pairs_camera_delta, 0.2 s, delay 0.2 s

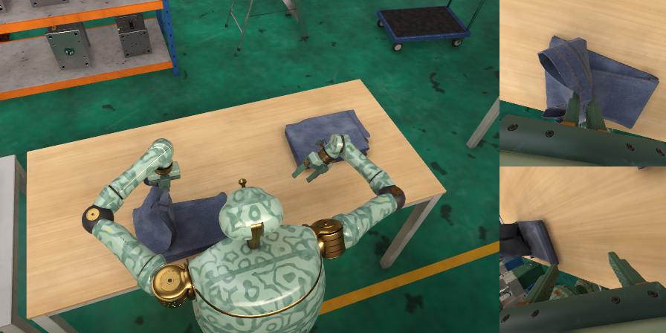R 216 43 1629, -63 62 47, 71 21 67, 85. L -315 83 1474, -11 63 77, 94 -19 29, 11. Base. Camera 1437, 2 -62 -79

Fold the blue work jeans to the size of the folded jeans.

R: position x=+0 y=+0 z=+0 | L: position x=+55 y=+8 z=+41 rotation rx=-2.4 ry=-6.4 rz=+4.4 grip=-5 | base forward=+0 left=+0 turn_left=+0.0
